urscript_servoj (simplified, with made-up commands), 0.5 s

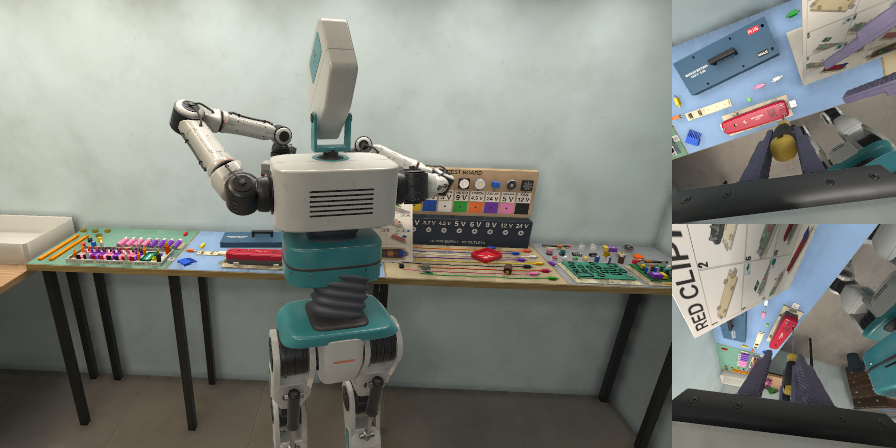R joints 73 45 -58 118 -77 72 -19, 390 -18 254, 0 68 -73, -100 0 0, 44. L joints 130 30 -113 117 120 -76 50, 357 104 230, 0 0 -100, -44 -90 0, 35. Torso joints 380. Base. Camera -1049 264 712, 91 -23 -35, -24 -97 2
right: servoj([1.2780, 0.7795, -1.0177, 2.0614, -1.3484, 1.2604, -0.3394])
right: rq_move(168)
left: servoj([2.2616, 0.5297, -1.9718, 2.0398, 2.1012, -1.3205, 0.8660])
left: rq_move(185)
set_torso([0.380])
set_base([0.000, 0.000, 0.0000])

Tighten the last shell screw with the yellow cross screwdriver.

right: servoj([1.2769, 0.7797, -1.0184, 2.0619, -1.3497, 1.2593, -0.3397])
left: servoj([2.3785, 0.4612, -2.1040, 2.0299, 2.1999, -1.2136, 1.6231])
left: rq_move(252)
